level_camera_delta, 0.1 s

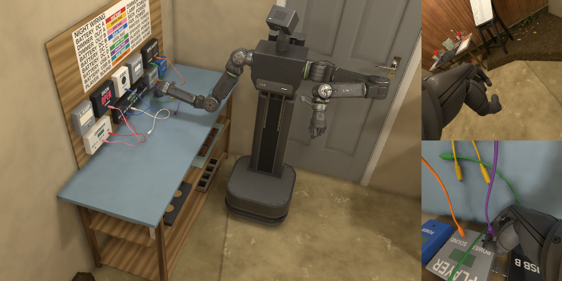R -305 1280 2060, -45 0 89, 0 100 0, 6, tips 15 26 91, 15 50 93, 6 38 52, -8 37 46, -19 36 42. L 481 1058 1328, -14 99 0, -2 0 100, 12, tips 14 -22 91, 14 -57 91, 5 -36 62, -8 -34 56, -18 -33 50. Base. Camera 2120, 2 64 77, 100 -3 0

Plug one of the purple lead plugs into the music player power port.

R500500500500500500494t500514493i503486492m500500500r500500499l500500500 L500500500500500500501t500500500i500500500m499500500r500499500l500500500
